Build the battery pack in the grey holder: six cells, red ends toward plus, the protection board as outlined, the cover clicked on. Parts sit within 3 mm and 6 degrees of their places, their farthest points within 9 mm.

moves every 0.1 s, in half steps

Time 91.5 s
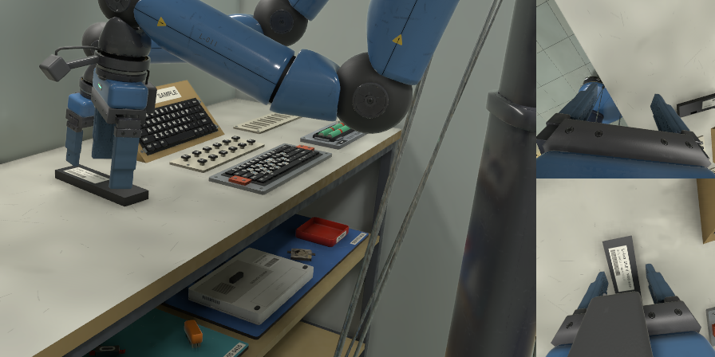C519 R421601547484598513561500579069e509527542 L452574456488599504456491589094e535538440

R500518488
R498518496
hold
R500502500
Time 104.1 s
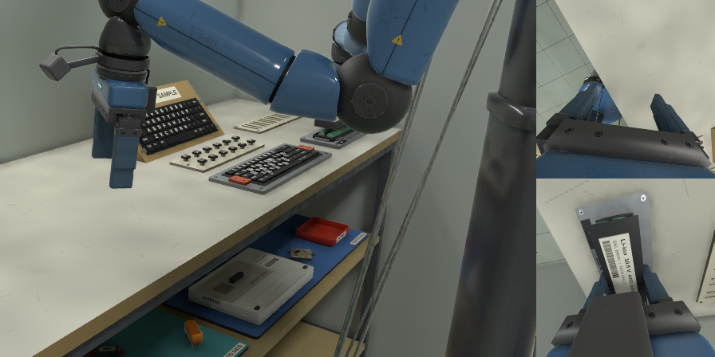C519 R555604666499600500413499549057e557530588 L452574456488599504456491589094e535538440

hold
hold
hold
hold
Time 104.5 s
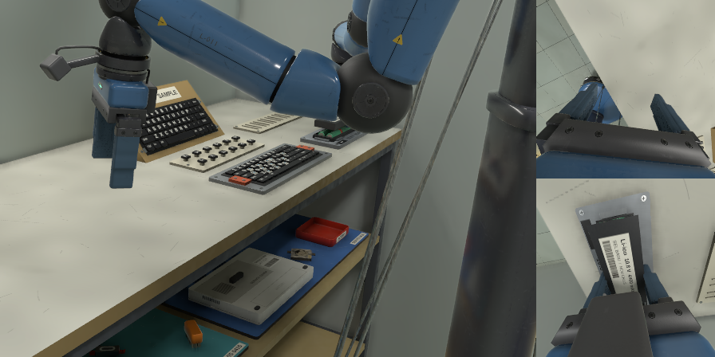C519 R555604666499600500413499549057e557530588 L452574456488599504456491589094e535538440

hold
hold
hold
R502506500
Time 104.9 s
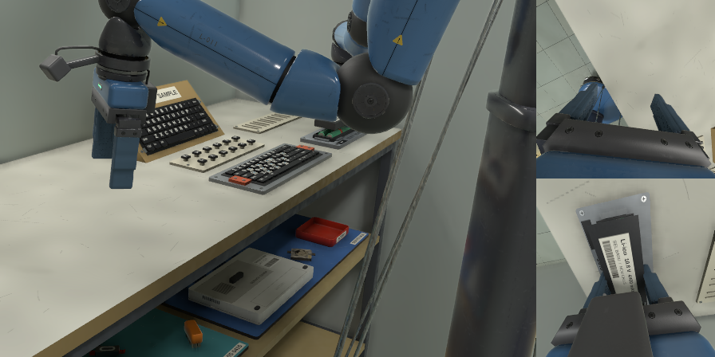C519 R555604666499600500413499549057e557530588 L452574456488599504456491589094e535538440

R500514500502500498500
R500514500498500494500
R500512498494500494500
R500510502496500496500
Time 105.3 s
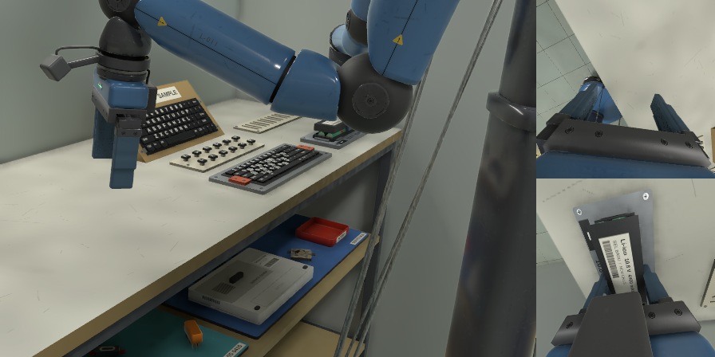C519 R555606666502600498413503549057e556529589 L452574456488599504456491589094e535538440

R500512500498500496500
R502510498
R502510496
R500510498504500502500
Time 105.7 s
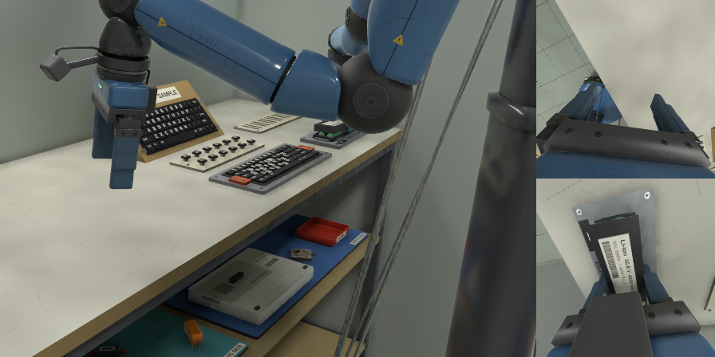C519 R555608666503600497413504549057e556528591 L452574456488599504456491589094e535538440

R500512498508500504500
R500518498508500504500
R500524498
R500532498
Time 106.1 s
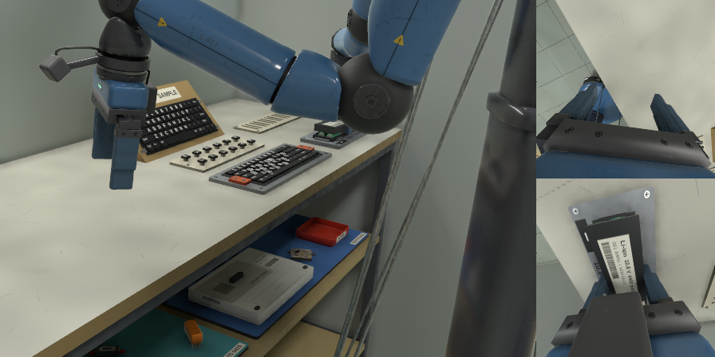C519 R555608666500600501413500549057e556529589 L453574455488599504456491589094e535538440

R500538498
R500540498
hold
hold
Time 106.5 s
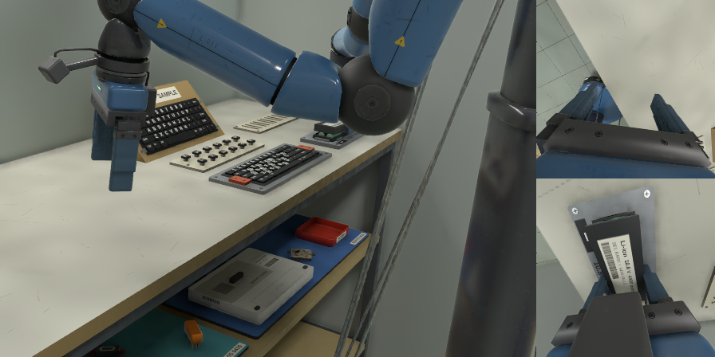C519 R555608666500600501413500549057e556529590 L453574454488599504456491589094e535538440

R498530498502500500500
R498518496504500498500
R498496496506500496500
R496478494510500494500
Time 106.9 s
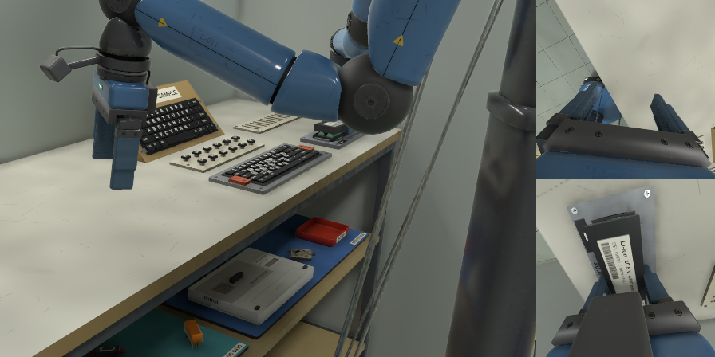C519 R555608666501600503413500549058e556531586 L453574456488599504456491589094e535538440

R498474496
R498484494504500498500
R500494496
hold
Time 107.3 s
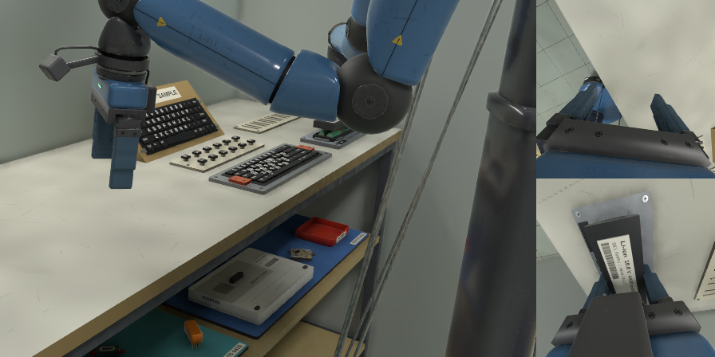C519 R554604665504600508413500549058e556533582 L452574455488599504456491589094e535538440

hold
hold
hold
hold
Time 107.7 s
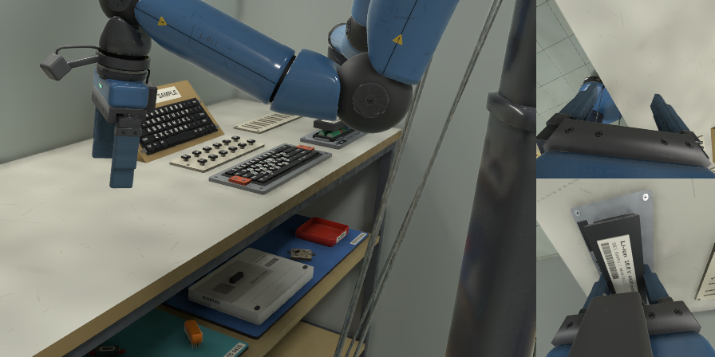C519 R554605666504600507413500549058e556533582 L452574456488599504456491589094e535538440

hold
hold
R500504500502500498500
R500508500504500496500
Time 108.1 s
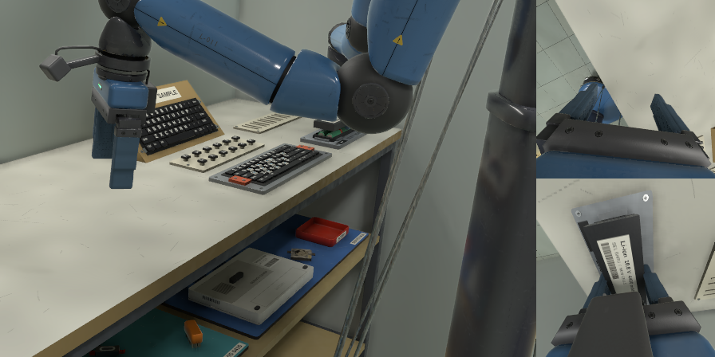C519 R554605665504600508413500549058e556533582 L452574456488599504456491589094e535538440

R500510500500500496500
R502510500496500494500
R502510502496500494500
R500512500496500496500
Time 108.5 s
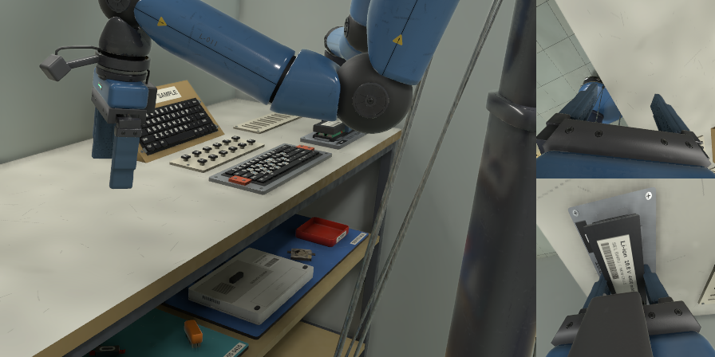C519 R554607666508599507413504549058e555532583 L452574456488599504456491589094e535538440

R500508498
R500504496
R500506496504500504500
R500510498506500506500
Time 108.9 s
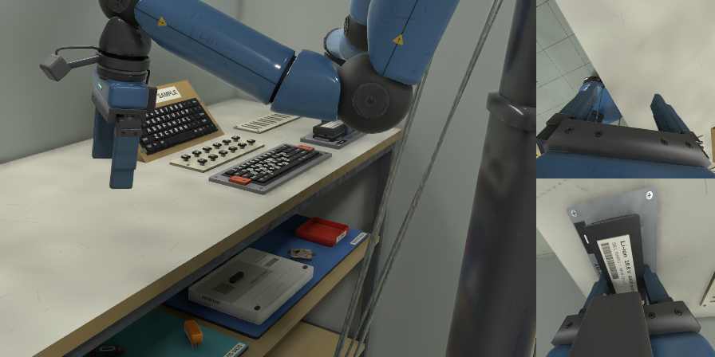C519 R554608665507599507413503549058e555532583 L452574456488599504456491589094e535538440

R500516498504500504500
R500524500502500502500
R500530500
R500536500
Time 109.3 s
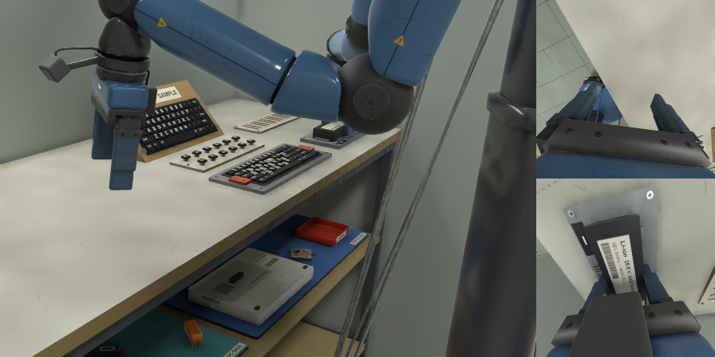C519 R554609666505599510413499549058e555532583 L453574455488599504456491589094e535538440

hold
hold
R498532498
hold
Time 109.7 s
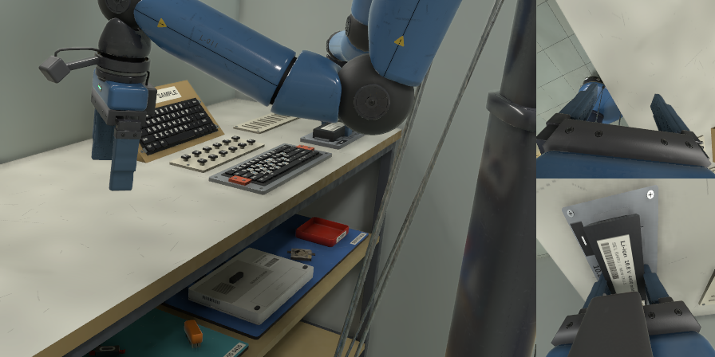C519 R554610666505599510413500549058e555532584 L453574455488599504456491589094e535538440

R500530498
R500518500
R500506500500500500510
R500504500500500500508
hold
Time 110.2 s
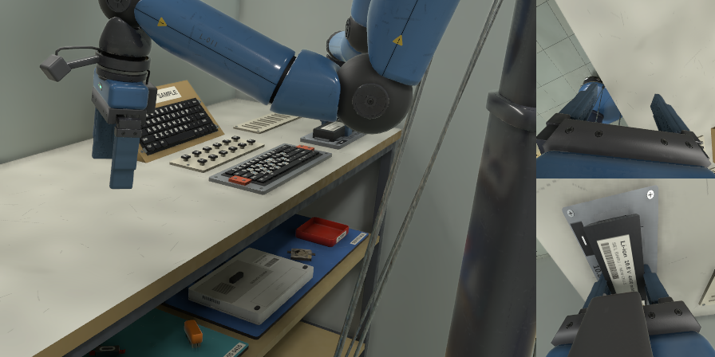C519 R554610666505599509413500549061e555533582 L452574456488599504456491589094e535538440

hold
R502500498
R502482498
R502462500
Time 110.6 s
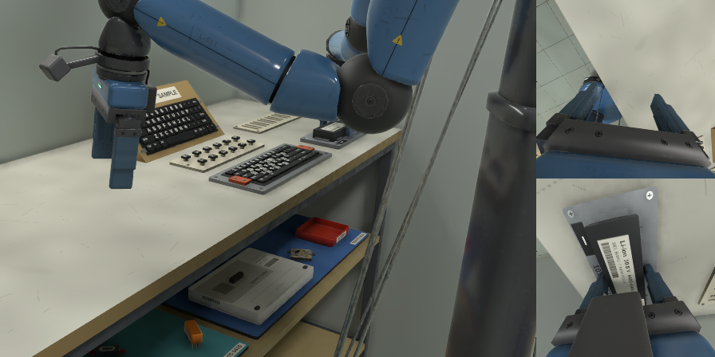C519 R554608666505599509413500549066e555533582 L452574456488599504456491589094e535538440

R500462500
R500476500500500500460
R500488500
R500494500
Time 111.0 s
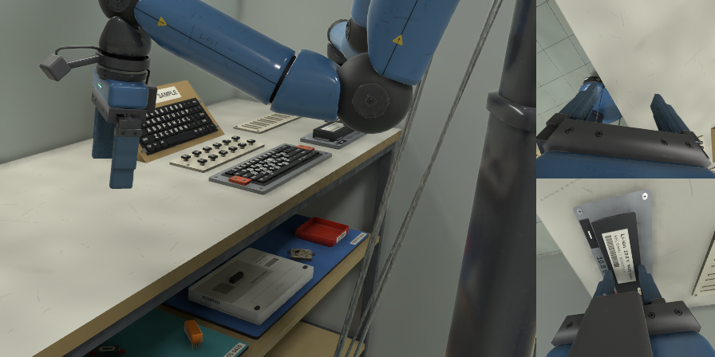C519 R554602666505599510413500549037e555534581 L452574456488599504456491589094e535538440

hold
hold
hold
hold
R500502500
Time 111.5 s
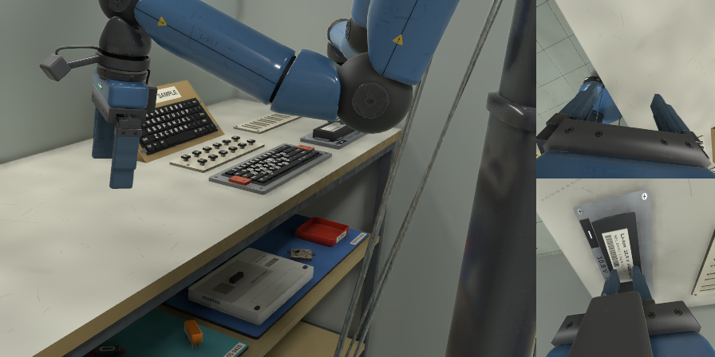C519 R554602666505599510413500549026e555534581 L452574456488599504456491589094e535538440

R500508500
R500514500
R500518500
R500520500
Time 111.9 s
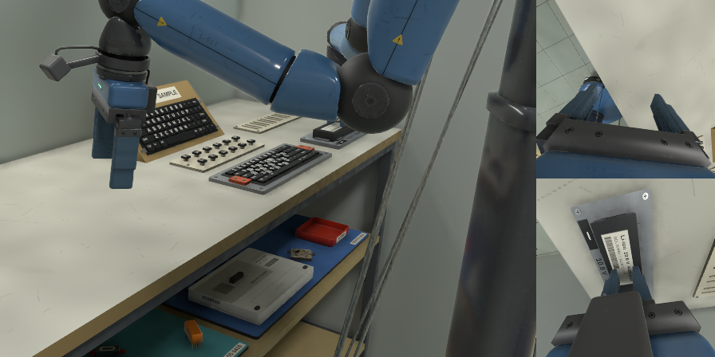C519 R554604666505599510413500549026e555533581 L452574456488599504456491589094e535538440

R500526500
R500532500
R500534500
hold
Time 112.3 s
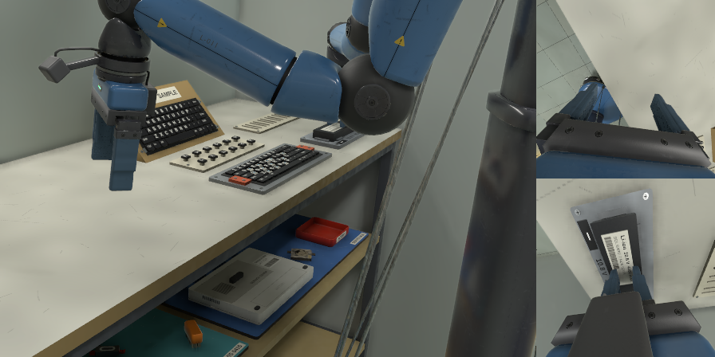C519 R554604666505599510413500549026e555533582 L453574455488599504456491589094e535538440

hold
R500516500
R500496498500500500540
R500458492500500500540
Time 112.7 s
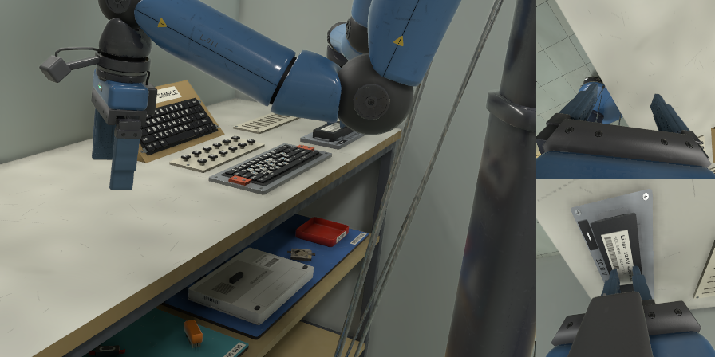C519 R554604665505599509413500549026e555534581 L453574456488599504456491589094e535538440

R501416482502500500540
R501398462502500500540
R504404450502500500540
R503430460500500500536
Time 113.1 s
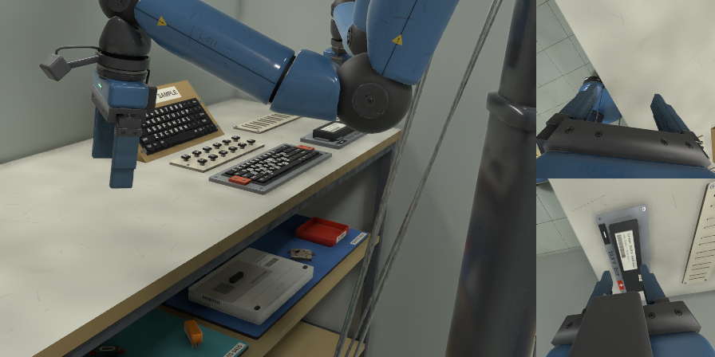C519 R555585659505599511413499549059e556537573 L452574456488599504456491589094e535538440

R501458476
R500484492
R500496500
hold
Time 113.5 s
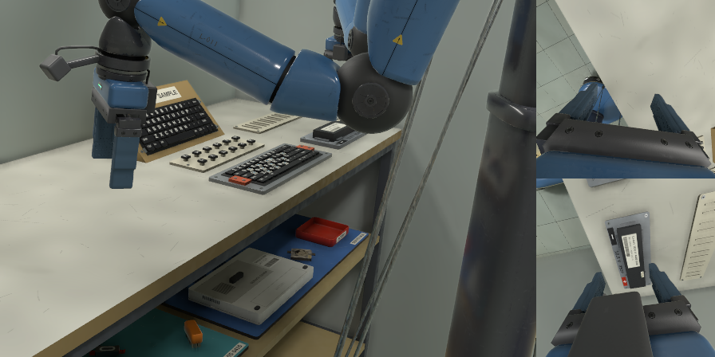C519 R555579656505599510413499549080e556537571 L452574456488599504456491589094e535538440

hold
hold
hold
hold
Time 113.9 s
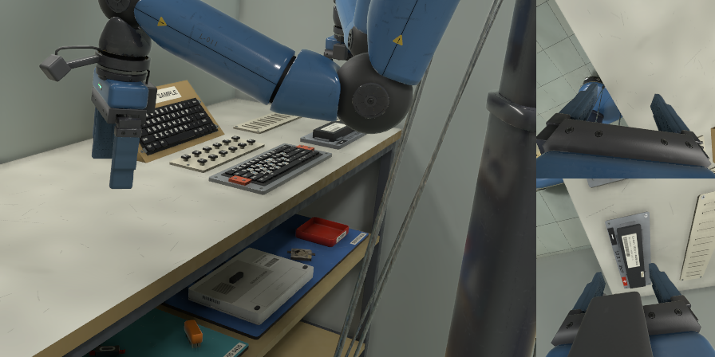C519 R555579655505599510413499549080e556537572 L452574456488599504456491589094e535538440

hold
hold
hold
hold
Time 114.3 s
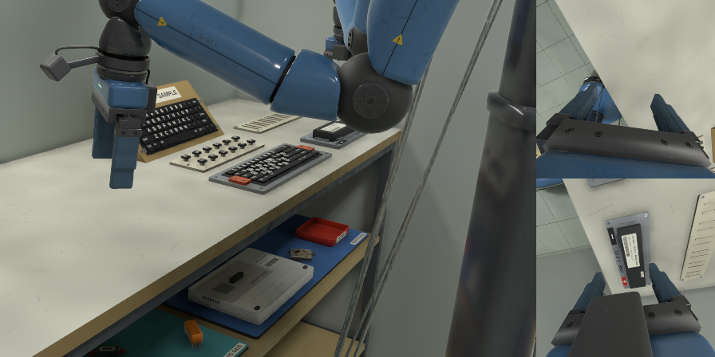C519 R555579656505599510413500549080e556537572 L452574456488599504456491589094e535538440

hold
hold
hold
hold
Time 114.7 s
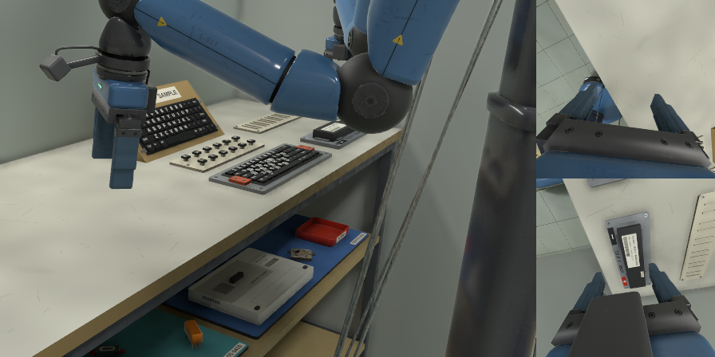C519 R555579656505599510413500549080e556537572 L452574456488599504456491589094e535538440

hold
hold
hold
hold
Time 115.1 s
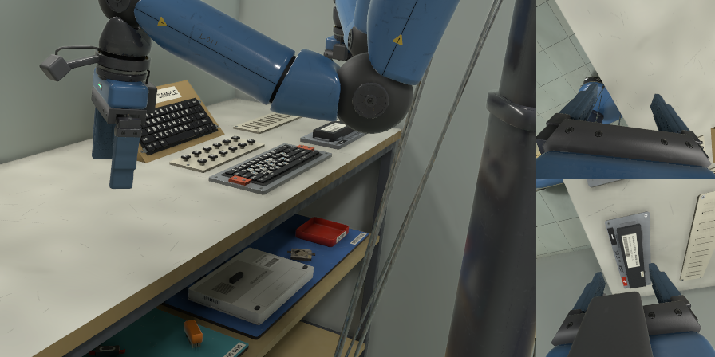C519 R555579656505599510413500549080e556537572 L452574456488599504456491589094e535538440

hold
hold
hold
R500500500
done
